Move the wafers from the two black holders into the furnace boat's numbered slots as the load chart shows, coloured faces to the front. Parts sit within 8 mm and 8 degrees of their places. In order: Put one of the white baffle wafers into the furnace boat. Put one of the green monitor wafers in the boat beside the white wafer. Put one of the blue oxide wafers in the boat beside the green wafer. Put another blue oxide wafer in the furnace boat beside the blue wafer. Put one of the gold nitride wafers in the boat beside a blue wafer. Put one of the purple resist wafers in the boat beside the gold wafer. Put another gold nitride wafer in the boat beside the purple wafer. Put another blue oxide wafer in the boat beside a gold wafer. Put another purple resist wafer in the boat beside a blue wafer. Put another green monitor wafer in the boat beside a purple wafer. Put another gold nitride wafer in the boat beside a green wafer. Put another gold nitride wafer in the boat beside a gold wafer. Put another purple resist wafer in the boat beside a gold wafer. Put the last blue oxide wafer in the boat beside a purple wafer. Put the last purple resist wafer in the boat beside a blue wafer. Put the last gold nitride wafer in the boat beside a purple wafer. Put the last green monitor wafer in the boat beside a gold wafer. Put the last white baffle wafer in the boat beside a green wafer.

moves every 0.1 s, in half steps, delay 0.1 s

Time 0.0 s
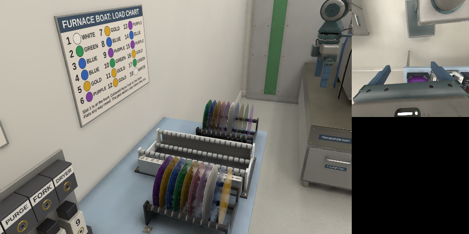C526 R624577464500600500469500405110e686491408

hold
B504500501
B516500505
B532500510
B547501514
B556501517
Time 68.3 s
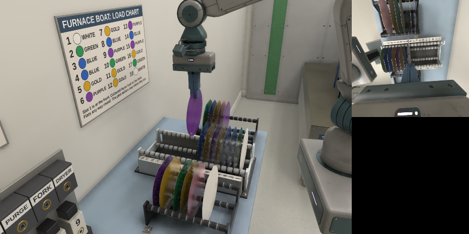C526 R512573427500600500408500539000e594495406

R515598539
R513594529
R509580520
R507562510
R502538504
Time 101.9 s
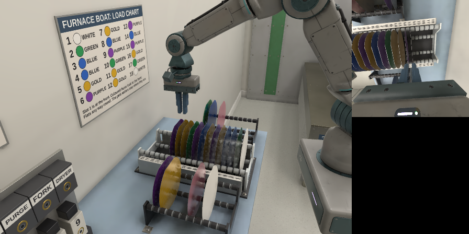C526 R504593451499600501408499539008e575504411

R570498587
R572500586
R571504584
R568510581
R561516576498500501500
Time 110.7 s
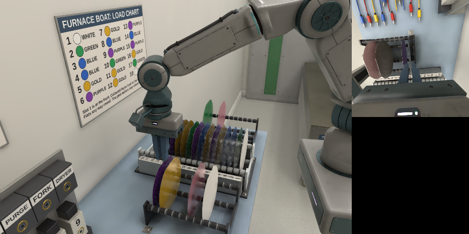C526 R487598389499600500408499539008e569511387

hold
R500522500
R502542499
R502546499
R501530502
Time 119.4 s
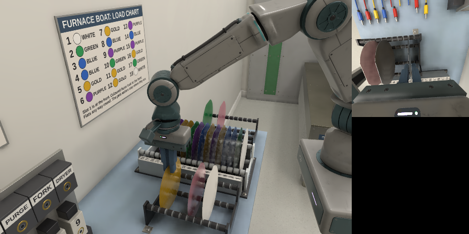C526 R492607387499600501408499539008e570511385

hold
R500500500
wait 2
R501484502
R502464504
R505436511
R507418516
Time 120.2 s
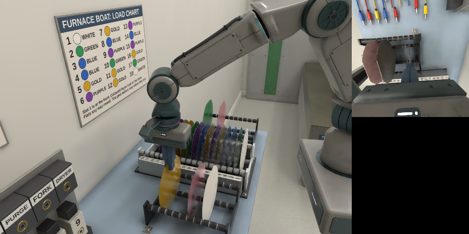C526 R492604387499600501408499539000e572510386

R508402523
R511396528
R510394533
R507396539
R497404552
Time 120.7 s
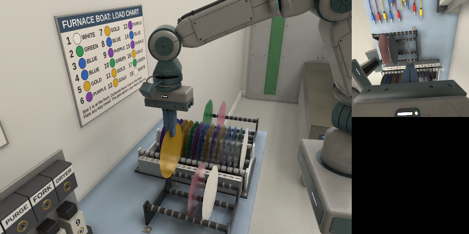C526 R494580393499600501408499539000e580504391

R488416567
R478434582
R469456593
R462480601
R457498603
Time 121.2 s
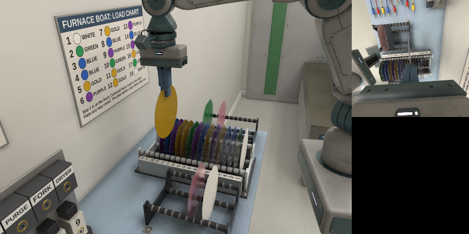C526 R491560411499600501408499539000e577504398

R459516604
R466534599
R479556590
R492574578
R506590561
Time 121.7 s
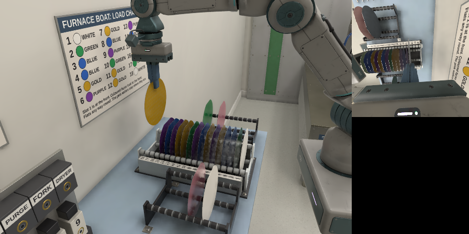C526 R482566436500600501408499539000e564512408

R514598546
R515598533
R512594526
R507580516e485514496
R506562508
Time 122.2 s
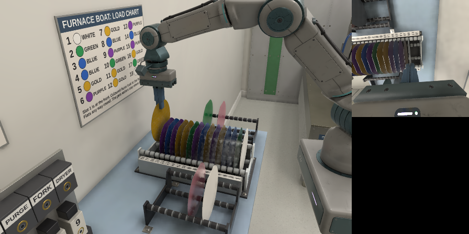C526 R484590447500600501408499539000e561514411

R503536503
R501520502
hold
hold
hold
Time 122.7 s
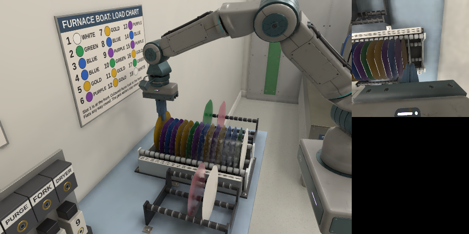C526 R484599449500600501408499539000e559517411

hold
hold
R500516500
R501532497
R501536497
R500526500
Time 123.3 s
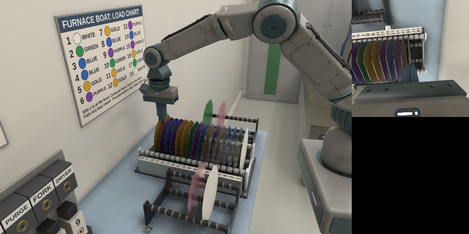C526 R484603448499600501408499539000e558517411

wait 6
R501502502
hold
hold
R501502502500502500510
R501502502500502500509
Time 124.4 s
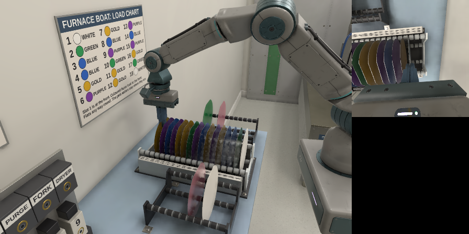C526 R484605448499600501408499539000e558518411

R500500500500500500500
hold
hold
hold
R500472500
R504446505
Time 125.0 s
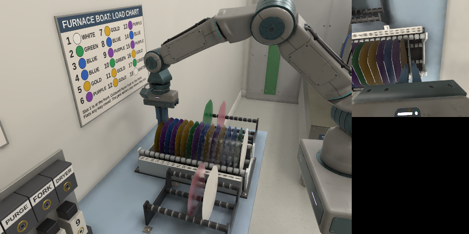C526 R484605448499600501408499539008e558518411

R526434523
R551444545
R571464565
R582480575
R586494578
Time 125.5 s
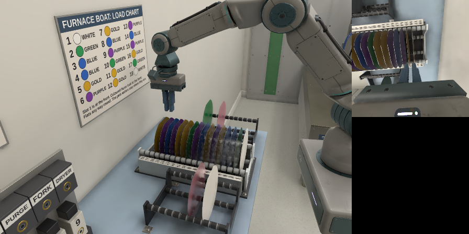C526 R493593456499600501408499539008e566511413

R587498577
R587500577
R586502578
R583510577
R577516568501498497500
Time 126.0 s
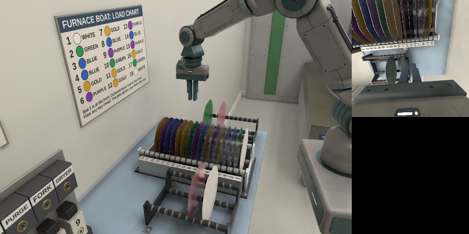C526 R515592476499600500408499539008e576504421

R561522552
R541526536
R522524519
R508516507
R503508501
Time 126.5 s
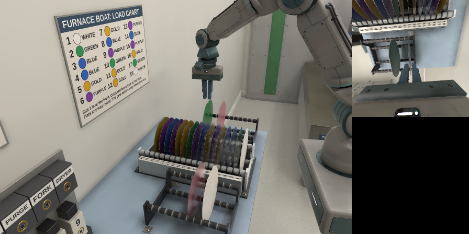C526 R528598488500600501408500538008e578504426

hold
hold
hold
R499520498
R501540497
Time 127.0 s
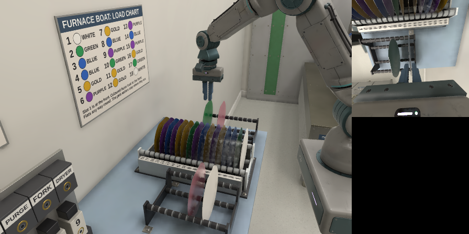C526 R528599488500600501408500538008e578504426

R502544499
R500530500
R500516500
R500506500
hold
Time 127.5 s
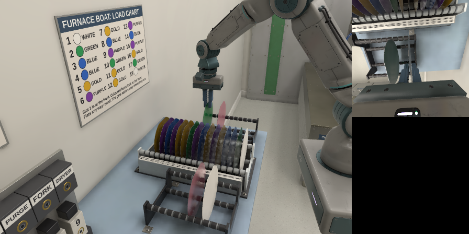C526 R528607488500600501408500538008e575506428

R501498502500500500492
hold
R500500500
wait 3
R499484498
R498464496
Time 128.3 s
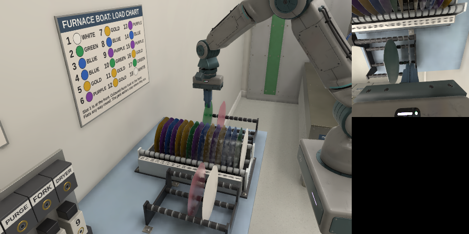C526 R528607488500600501408500538000e575506428

R495438489
R492418482
R489402476
R488396473
R482394471
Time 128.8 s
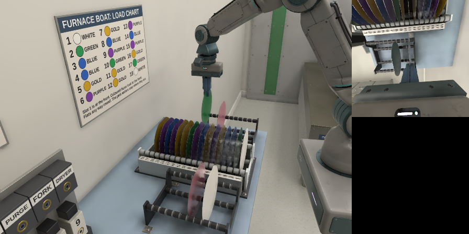C526 R527591484500600501408500538000e581502424

R476396467
R461404463
R446416459498500501500
R426438459
R411458459
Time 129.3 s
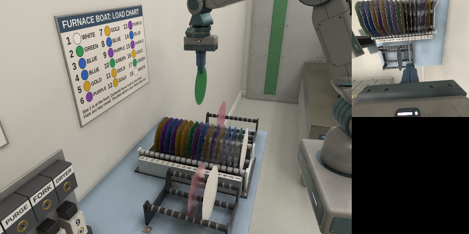C526 R520566476500600501408499539000e585499420

R400480459
R398498458
R400518458
R405534455
R421556452
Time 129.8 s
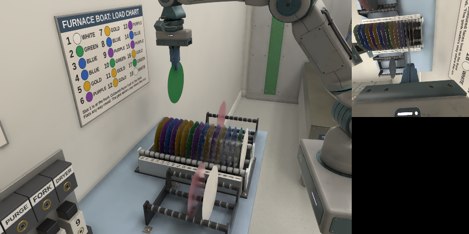C526 R496561465500600501408500539000e570508420

R439574453
R461588456
R476598461e480516470
R487600466
R492594473
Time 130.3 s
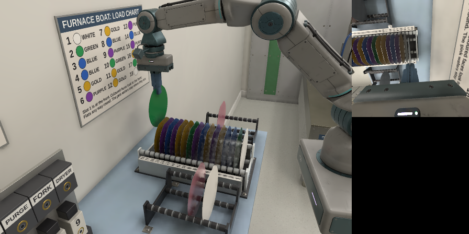C526 R481580454500600500408500539000e559517415

R495578485
R497560493
R499536498
R502520499
hold
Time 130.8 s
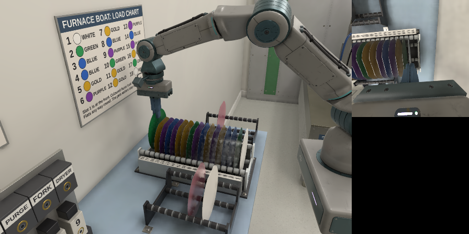C526 R480598450500600500408500539000e556520412

hold
hold
hold
R500516500
R498532501
R500536500
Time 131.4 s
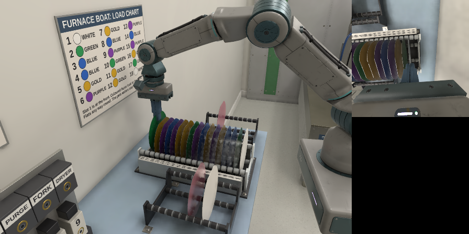C526 R480601450500600500408500539000e556520412

R501524502
R503512501
hold
hold
R500502500500500500510
R500502500500500500509
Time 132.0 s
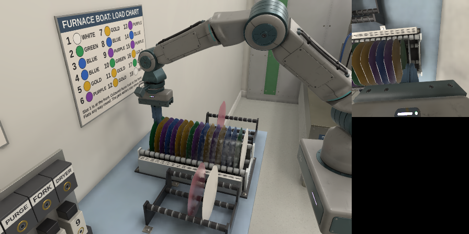C526 R480605450499600501408499539000e554522412

hold
hold
hold
hold
R500472500
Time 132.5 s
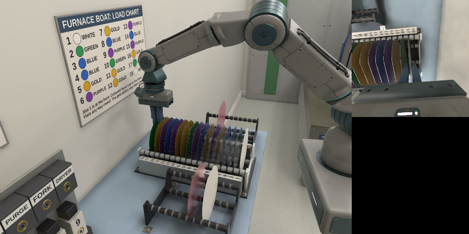C526 R480605450499600501408499539008e554522412

R502444495
R515434469
R531448438
R543466410
R549480399
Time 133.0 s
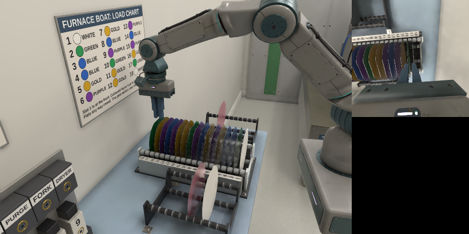C526 R483595445499600500408499539008e560516409

R552490397
R554494397
R554496397
R553498395
R552500396502502499500
